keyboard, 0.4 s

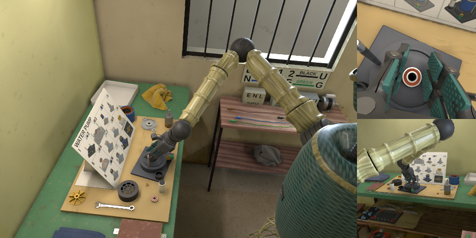R -85 976 881, -59 80 9, 16 0 99, 30. Base. Camera 1065, 3 65 76, 100 -5 0

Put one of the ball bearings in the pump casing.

> a1 f9 w1 x8
